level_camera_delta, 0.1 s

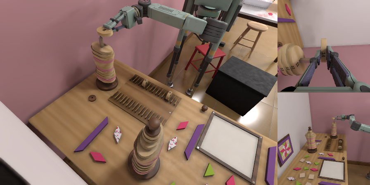R -113 341 670, -66 12 -74, -15 -99 -3, 15. Base. Camera 695, 4 76 65, 100 -6 0

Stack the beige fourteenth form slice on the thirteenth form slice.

R476505520497491514493 B500500500
